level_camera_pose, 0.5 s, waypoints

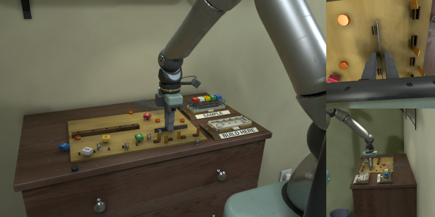R 27 404 832, 0 100 0, 32 0 -95, 14. Base. Camera 433, 1 38 92, 100 -2 0
R507601458500600500532500405014 B500500500

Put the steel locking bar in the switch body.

R507601458500600500532500405000
